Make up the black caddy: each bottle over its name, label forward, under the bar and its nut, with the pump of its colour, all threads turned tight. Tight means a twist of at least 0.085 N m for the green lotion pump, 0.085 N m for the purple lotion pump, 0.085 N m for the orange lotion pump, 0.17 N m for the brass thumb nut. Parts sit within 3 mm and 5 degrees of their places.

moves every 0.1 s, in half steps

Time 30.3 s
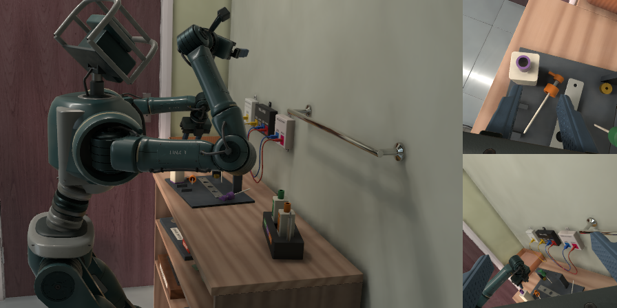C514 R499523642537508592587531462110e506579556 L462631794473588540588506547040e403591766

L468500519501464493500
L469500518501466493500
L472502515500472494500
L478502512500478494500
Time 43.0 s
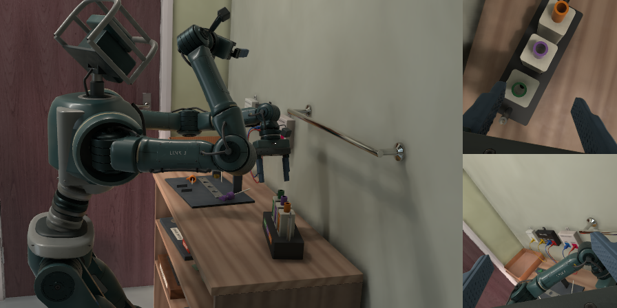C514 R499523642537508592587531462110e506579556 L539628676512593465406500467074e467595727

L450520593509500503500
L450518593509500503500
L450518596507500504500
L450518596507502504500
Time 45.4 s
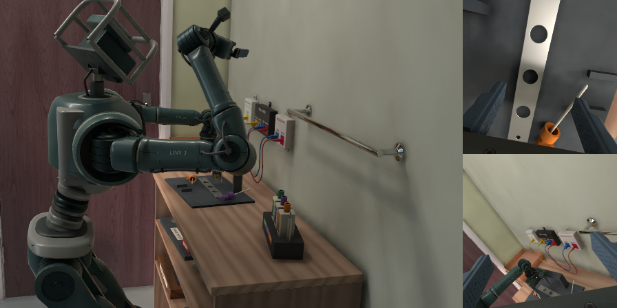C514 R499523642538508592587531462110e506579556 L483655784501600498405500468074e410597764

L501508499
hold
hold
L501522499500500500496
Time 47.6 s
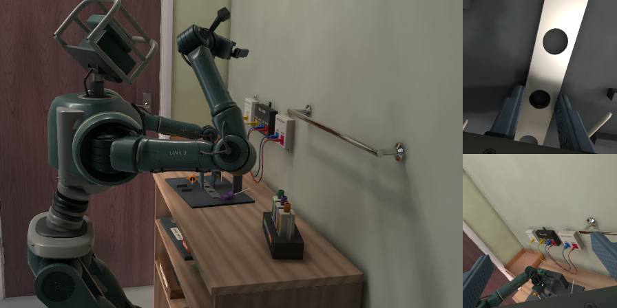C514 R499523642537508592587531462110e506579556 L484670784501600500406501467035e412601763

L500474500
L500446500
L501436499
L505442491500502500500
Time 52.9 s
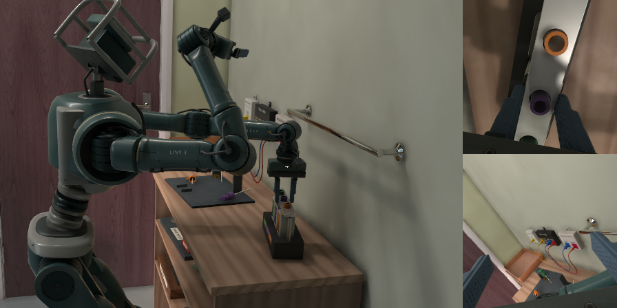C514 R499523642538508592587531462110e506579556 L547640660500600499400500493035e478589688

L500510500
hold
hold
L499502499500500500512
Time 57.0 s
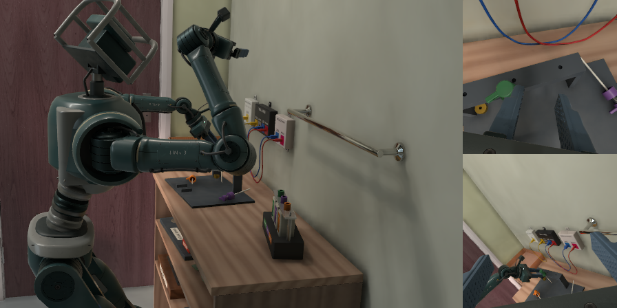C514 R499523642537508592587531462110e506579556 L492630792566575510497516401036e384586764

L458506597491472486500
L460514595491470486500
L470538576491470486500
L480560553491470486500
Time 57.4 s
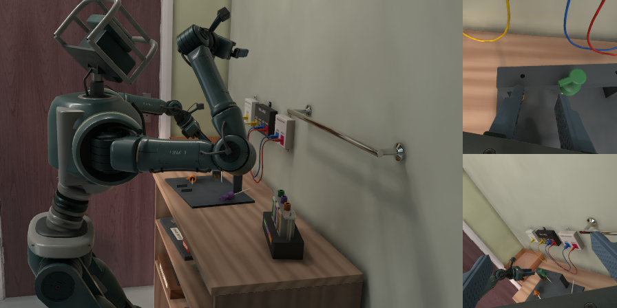C514 R499523642537508592587531462110e506579556 L483634811570569520519508402036e381583763

L490574529493472487500
L499574510494478489500
L503562500494484492500
L501546499496488493500
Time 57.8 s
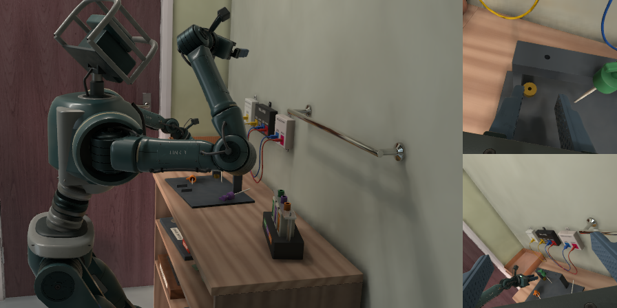C514 R499523642538508592587531462110e506579556 L482649815572564528536501407036e383587764

L500524500
L500508500500498500500
L500500500
hold
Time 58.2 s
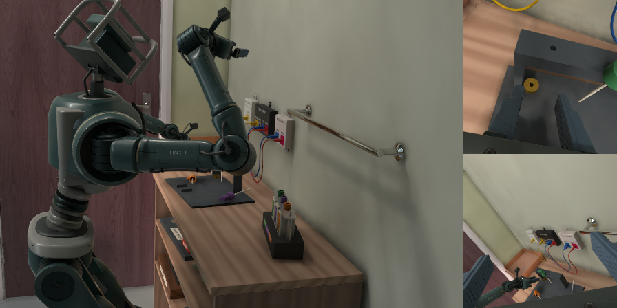C514 R499523642538508592587531462110e506579556 L482652815572563530539500408036e384588764

hold
L520512499501500496500
L540528502504500493500
L553540506504500493500
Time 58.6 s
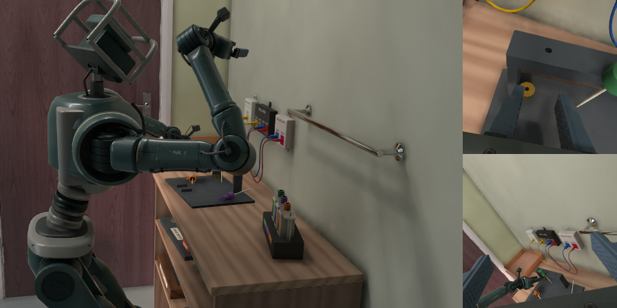C514 R499523642538508592587531462110e506579556 L487655815573561531539500408036e387591764

L558544511504498493500
L550540514503498494500e554546498
L539532514
L526524513
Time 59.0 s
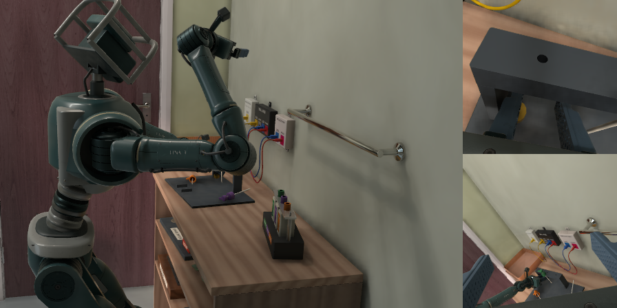C514 R499523642538508592587531462110e506579556 L498663818575557533540500408036e398602764

L516522509
L509512505
hold
hold
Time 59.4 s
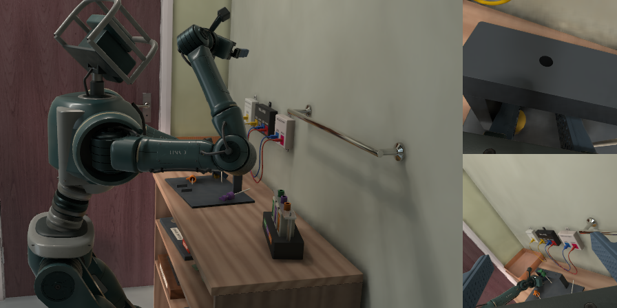C514 R499523642538508592587531462110e506579556 L500666819575557532540500408036e401605763

hold
hold
L493498496500500503500
L486500495497500506500
L483500495497500506500
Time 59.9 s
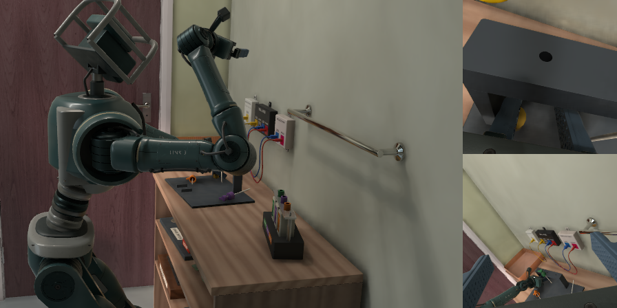C514 R499523642538508592587531462110e506579556 L498666818574559532540500408036e400604764

L483502492497502506500
L483502492497500506500
L483502492496500507500
L483500492497500506500
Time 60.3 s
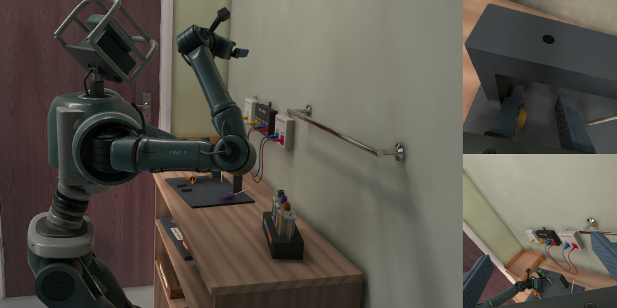C514 R499523642538508592587531462110e506579556 L495667817571563531539500408036e397601764

L483500492497500506500
L484500493497500506500
L484498493497500506504
L489486495497500506500
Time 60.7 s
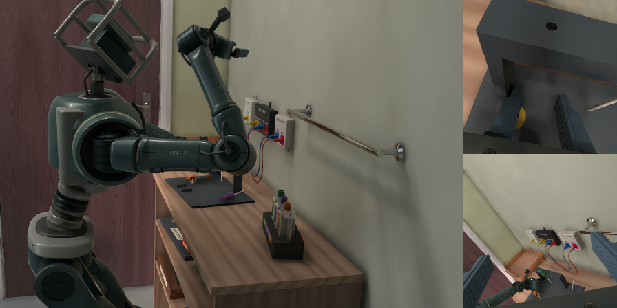C514 R499523642537508592587531462110e506579556 L491666815569566530539500408037e395598765

L493474499497498506500
L492474503496494507500
L486482500492488512500
L476482502489482517500
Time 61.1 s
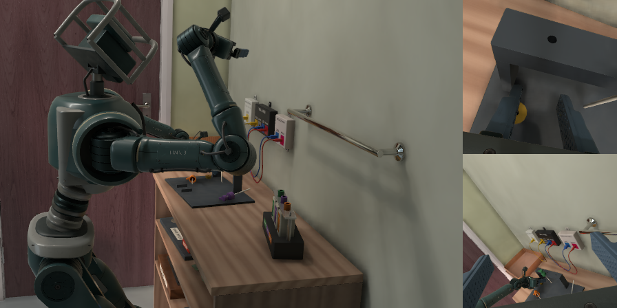C514 R499523642538508592587531462110e506579556 L489661815563572530544499410040e393595765

L469480504488480522500
L469478504488480522500
L473478502489480520500
L480484501491484516500
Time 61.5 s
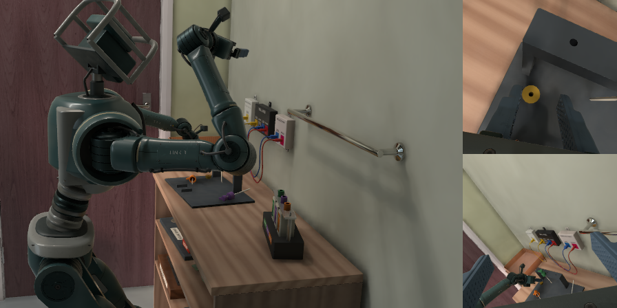C514 R499523642538508592587531462110e506579556 L482657816546583532558499418040e392592765

L486490500495490511500
L492494500497494506500
L497498500
hold
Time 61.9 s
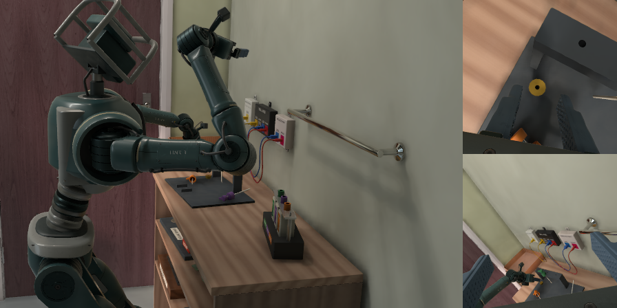C514 R499523642537508592587531462110e506579556 L480655816540586531562500422040e392592765

hold
L504524504500502500496
L512544508
L513550510
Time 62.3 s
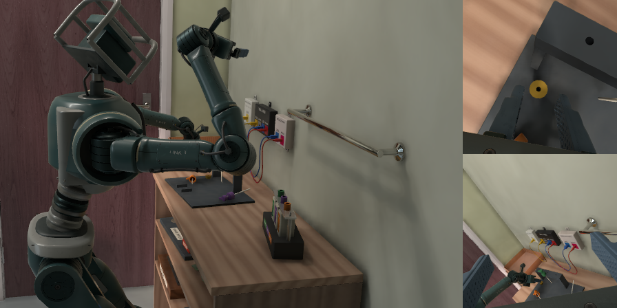C514 R499523642537508592587531462110e506579556 L481660817540586531561500421036e395594765

L510546510
L507536507
L506526503
L501514501
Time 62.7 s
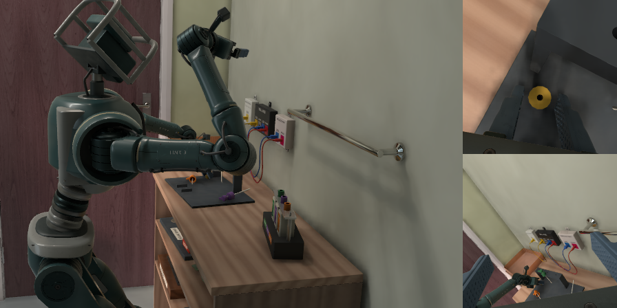C514 R499523642538508592587531462110e506579556 L483668818540586531561500421036e399598765

hold
hold
L500500500500500500479
hold
hold
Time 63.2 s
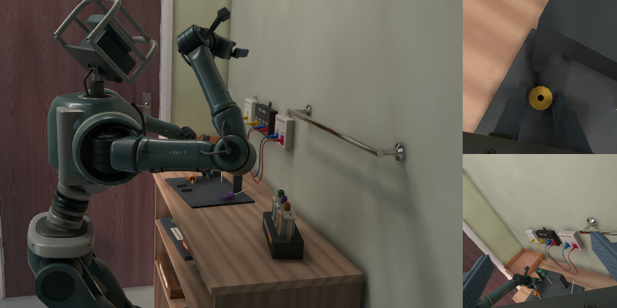C514 R499523642538508592587531462110e506579556 L483669818540586531561500421026e399598765

hold
hold
hold
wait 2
L501474501
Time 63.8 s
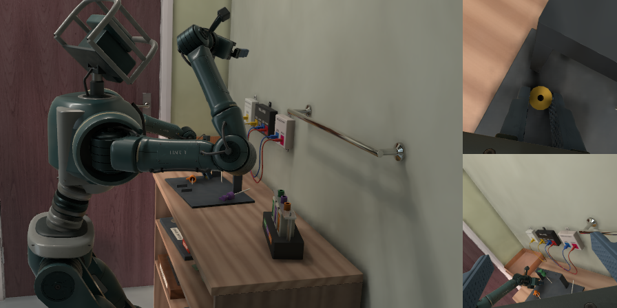C514 R499523642538508592587531462110e506579556 L483668818540586531561500421023e399598765

L501444501500502500500
L500418500500506500500
L501404499500510500500
L501394499500514500500
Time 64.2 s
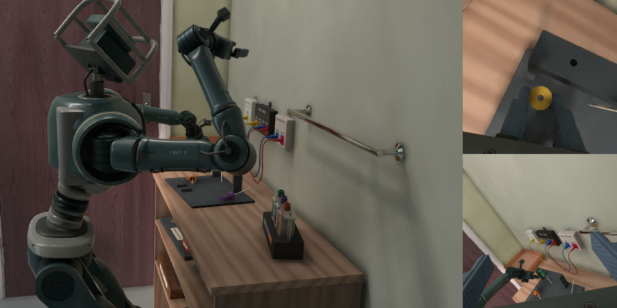C514 R499523642538508592587531462110e506579556 L483650818542586529557500418023e396593765

L504396493500516500500
L511408474500516500500
L518424451500516500500
L526454426500516500500
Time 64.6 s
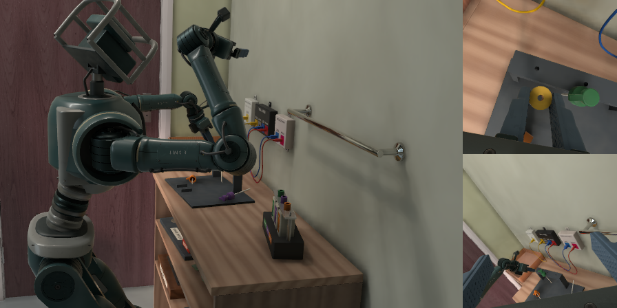C514 R499523642538508592587531462110e506579556 L486631810545586523546500411023e394589765

L533480407500516500500
L537494400499516501500
L537498397499514501500
L536500394499514499500e517500502
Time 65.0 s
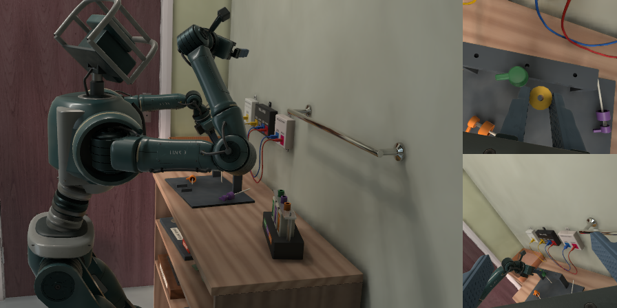C514 R499523642538508592587531462110e506579556 L494629788547586518536500407023e394590765

L535500396499516499500e518502501
L537498397500516500500e530508501
L537500397499514501500e538510500
L537500397499514501500
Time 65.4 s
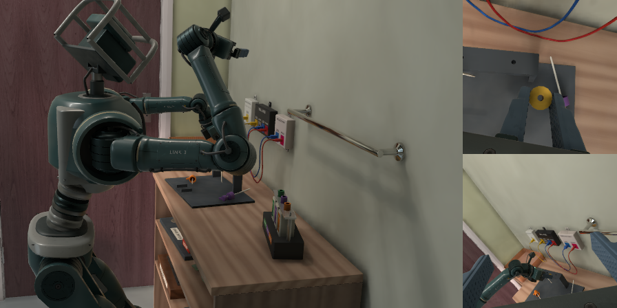C514 R499523642538508592587531462110e506578556 L502629765548587513525500403023e400591766

L535498396500514500500
L535498399499514499500
L537498397499514499500
L537500397500516500500
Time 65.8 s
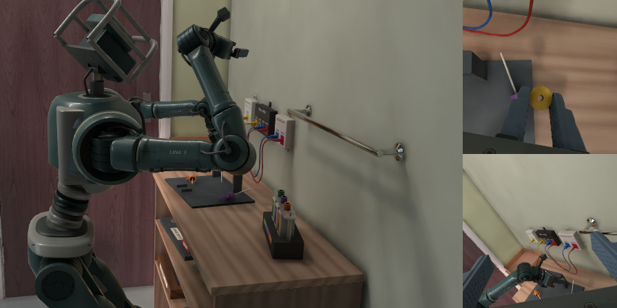C514 R499523642538508592587531462110e506578556 L510629742550586507515500401023e412594764

L535500399500516500500e566508485
L535498396499514499500
L535498396500514500500
L537498397500514500500
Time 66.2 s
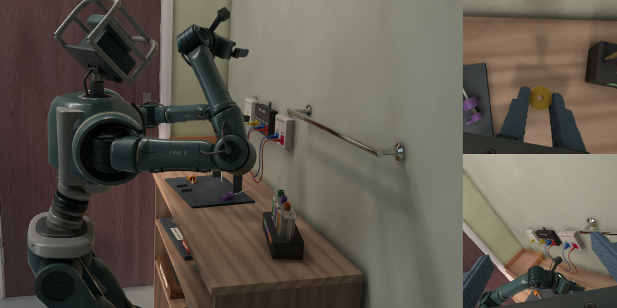C514 R499523642538508592587531462110e506579556 L518629719550587502503500400023e427597760

L537498400500514500500
L535498399500514500500
L534498397500514500500
L535498399499514499500
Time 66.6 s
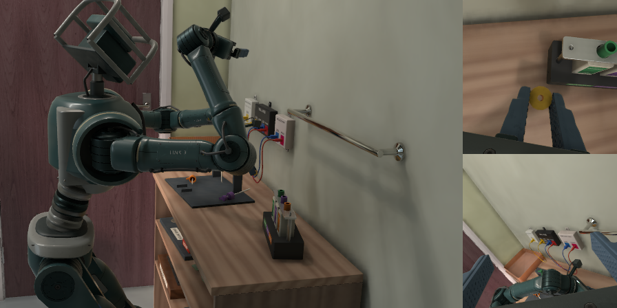C514 R499523642538508592587531462110e506578556 L526629697550587497493500400023e444599751

L537498397499516499500
L535498396500516500500
L534500397500514500500
L535498399499514499500
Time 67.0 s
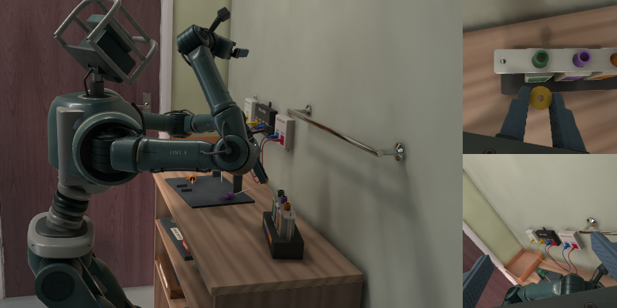C514 R499523642538508592587531462110e506579556 L534629674549587491482500402023e459599737

L537498400499514499500
L535498399500514500500
L534498400500514500500
L531498406499514499500
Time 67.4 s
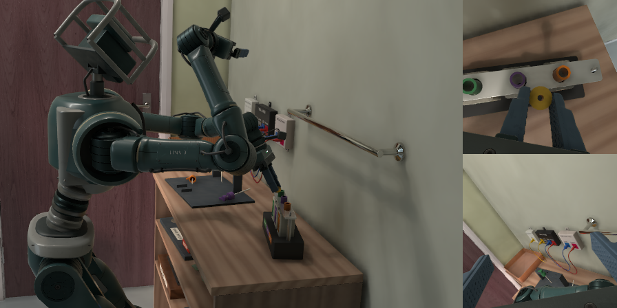C514 R499523642538508592587531462110e506579556 L542628652547587485471500404023e470598720

L526498420499512499500
L521498440500508500500
L516498457500506500500
L508498477
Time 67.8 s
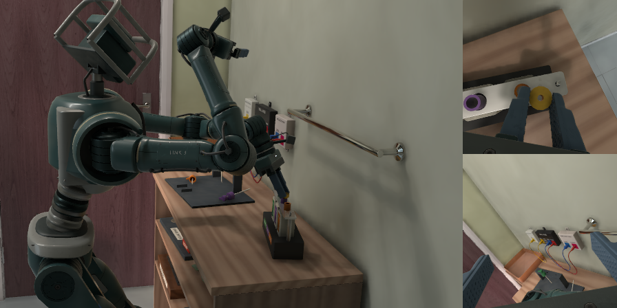C514 R499523642538508592587531462110e506579556 L546628640546587483465500406023e475596707

hold
L500500500
hold
L501502499
L508510483
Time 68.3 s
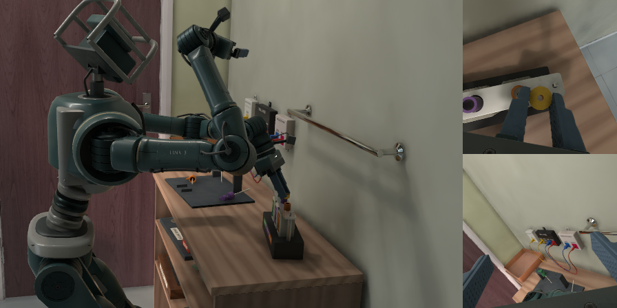C514 R499523642537508592587531462110e506579556 L547628639546587482465500406023e475596706

L516518468501500499500
L517520464
L515516470
L507510484
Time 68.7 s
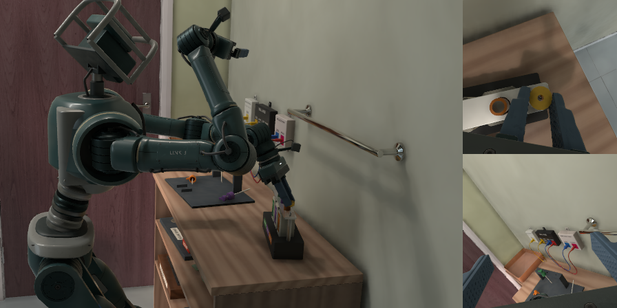C514 R499523642538508592587531462110e506579556 L550632632547587483465500406023e476597698

L501502496500498500500
hold
hold
L500500500
L499506499
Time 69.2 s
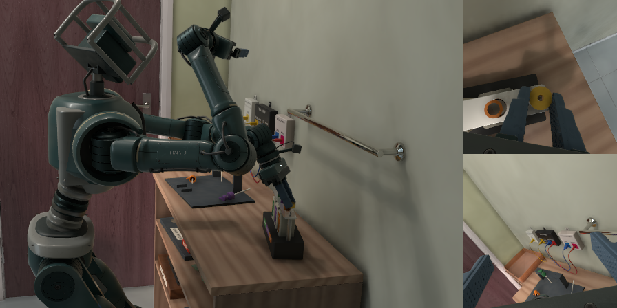C514 R499523642538508592587531462110e506579556 L550632632547587484466500406023e476597697

L499512499
L499512499
L500510500
L500508500
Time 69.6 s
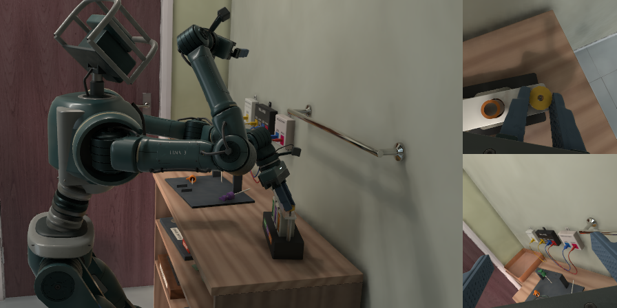C514 R499523642538508592587531462110e506579556 L550635631547587483466500406023e476598697

L500508500
L500510500
L500510500
L500508500
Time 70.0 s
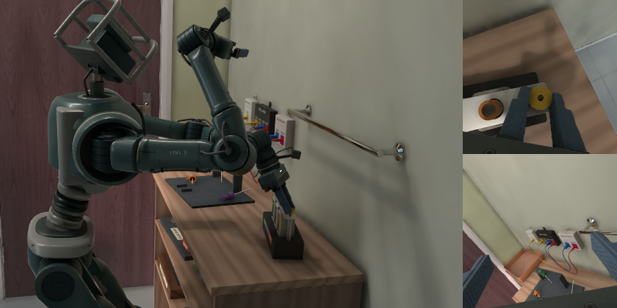C514 R499523642538508592587531462110e506579556 L550637631547587484466500406023e476599697

L500508500
hold
hold
L499502499500502500513
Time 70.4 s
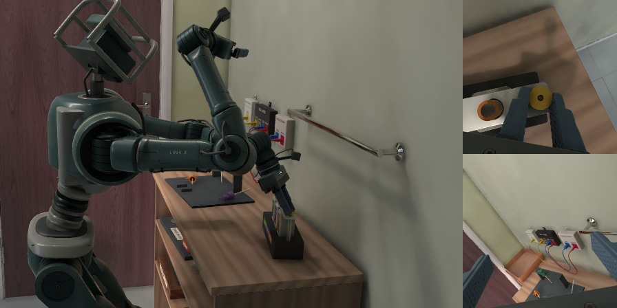C514 R499523642537508592587531462110e506579556 L550638632547587484466500406023e476599697

hold
L500500500
hold
hold
hold
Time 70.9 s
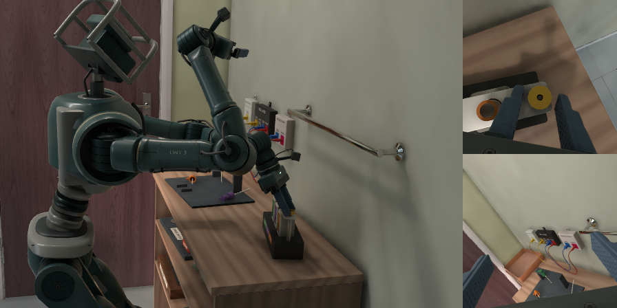C514 R499523642538508592587531462110e506579556 L550638631547587483465500406036e476600698

L500474500500500500509
L500450500503502500500
L499440501507508501500
R500504500499500499460 L499446504511514502500
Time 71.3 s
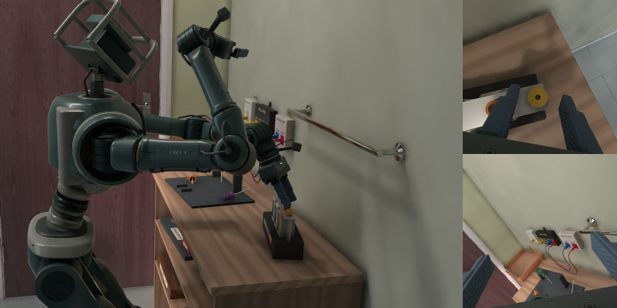C514 R499523642537508592587531462110e506579556 L550629632546587484463503407045e477594697

R508518500493496499460 L496462510511516502500
R517538499484490499460 L493482516511514502500
R525554499477486498460 L488500530513516501500
R532568498472484495460 L482512546514520502500
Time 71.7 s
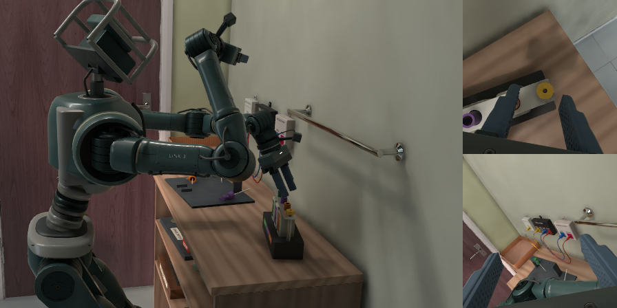C514 R502530642532517593590526465083e506583554 L548624635543589487452510413045e477590699

R534576499470484494462 L476518560519524504500
R534576499469484495500 L472520567521528504500
R535576498467482494500 L471522569523530505500
R535578498467482494500 L471522572521528506500
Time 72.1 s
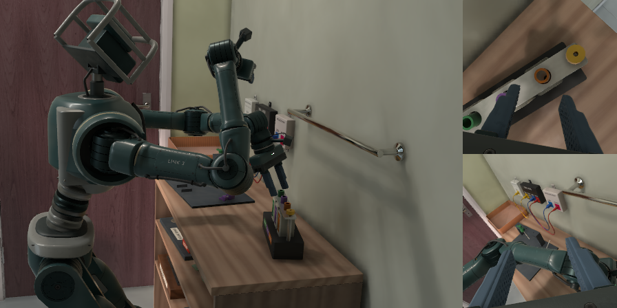C514 R510547642520538590595515472053e505589552 L542628649538592492435521427045e474591711

R535578495467482494500 L471520572521528506500
R535576495469482495500 L472520570521528504500
R535576495469482495500 L471520572521530504500
R535576495467484494500 L471520572523530505500
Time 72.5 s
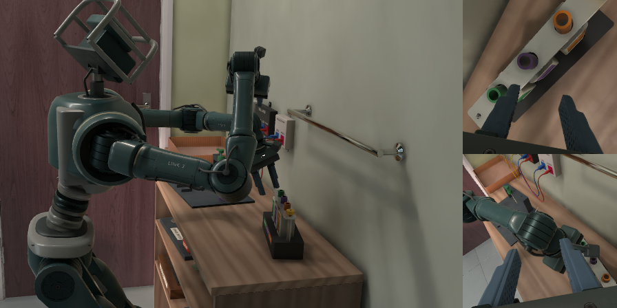C514 R518564640510558581599506484045e505592552 L536633665534594499420529447045e469591723

R535578495467484494500 L471520572523528505500
R537576493467482494500 L472520570521528504500
R537576493467482494500 L474520572521528504500
R537574493467482494500 L474520572521528506500
